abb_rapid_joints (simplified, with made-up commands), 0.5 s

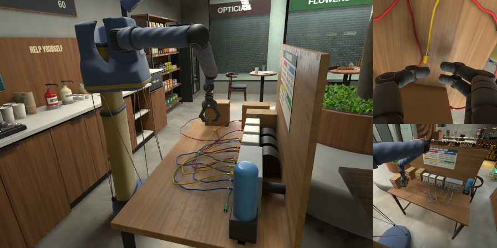R joints 91 34 -125 113 -54 -12 -6, 632 -150 82, 2 6 -100, -99 16 -1, 20, tips 0 -22 159, 15 20 160, -15 20 160. Torso joints 916. Base. Camera 543 -1743 637, -5 94 -34, 100 4 -5
MoveAbsJ [91.3,33.9,-124.9,112.7,-53.8,-11.9,-6.4], v10, fine, tool0;
g_MoveTo 19.6;
Set_thumb [0.0,-21.9,158.9];
Set_index [15.2,20.2,160.0];
Set_middle [-15.2,20.2,159.9];
Set_torso [915.8];
Set_base [0.0,0.0,0.0];

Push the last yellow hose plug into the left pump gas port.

MoveAbsJ [88.6,33.8,-124.8,106.9,-52.0,-11.3,-13.4], v100, fine, tool0;
g_MoveTo 19.2;
Set_thumb [0.0,-21.3,159.1];
Set_index [15.2,20.3,159.9];
Set_middle [-15.2,20.4,160.1];
Set_torso [913.3];
